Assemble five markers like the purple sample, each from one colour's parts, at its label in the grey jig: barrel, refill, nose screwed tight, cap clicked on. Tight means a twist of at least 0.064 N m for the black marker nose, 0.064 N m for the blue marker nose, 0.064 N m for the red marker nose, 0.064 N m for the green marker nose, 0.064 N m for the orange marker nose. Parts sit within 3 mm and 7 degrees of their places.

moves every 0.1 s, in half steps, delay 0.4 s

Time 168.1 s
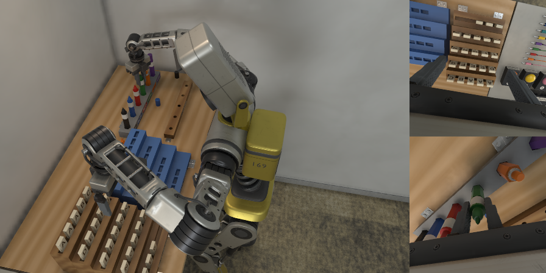C548 R427767572501600500564500577025e497701560 L442706377500600500474500404110e496665331

R498500501500620500500
R498500501503620501500e498488497
R498500501503618501500
R499500503500618500500
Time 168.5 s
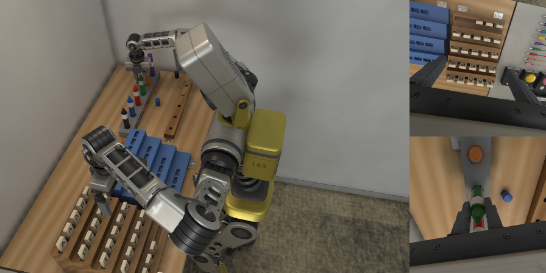C548 R427767572500600500599500488025e497700559 L442706377500600500474500404110e496665331

R499500503500612500500
R498500501503572501500
R500500500503526501500
hold
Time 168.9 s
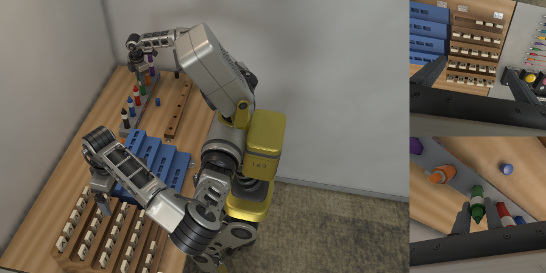C548 R427767572500600500553500415025e496699559 L442706377500600500474500404110e496665331

hold
R499500503500500500512
R499498503500492500500
R500498500500450500500
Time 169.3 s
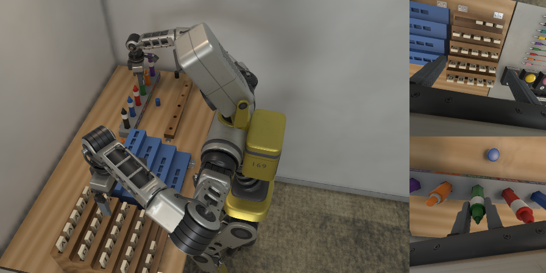C548 R427767572500600500513500401025e496698559 L442706377500600500474500404110e496665331

R501500497500406500500
R502500499500384500500
R500500500500380500500
R500500500500380500500e500500500
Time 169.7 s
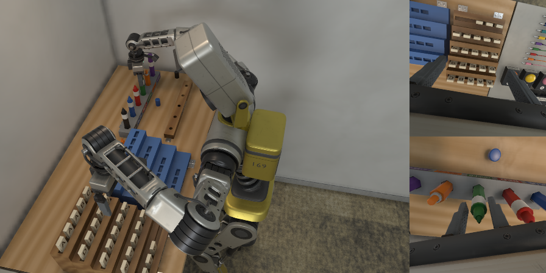C548 R427767572500600500520500402037e496698559 L442706377500600500474500404110e496665331

R500500500500380500500
R500500500500380500500
R501502502500380500500
R500500500500380500500
